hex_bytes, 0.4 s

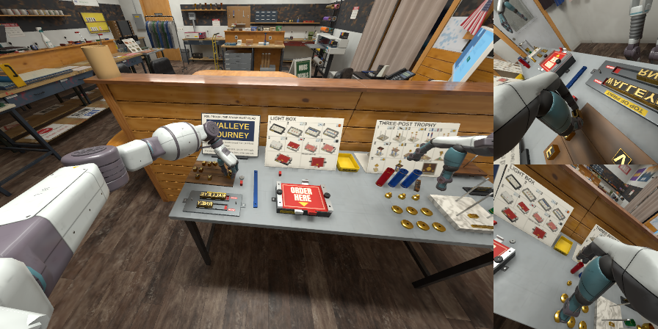R 625 396 412, 0 100 0, 12 0 99, 119, tips 21 -14 152, 30 130 154, 6 130 155. L -95 636 625, 0 100 0, -88 0 47, 7, tips 21 -38 153, 23 -77 155, 9 -54 85. Base. Head 7 42. Camera 688, 0 67 74, 100 0 0

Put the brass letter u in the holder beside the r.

800800800800800800000800800800800800800800800800A617986F77FD806178FFF8008008008008008008017F37D7800800800800800
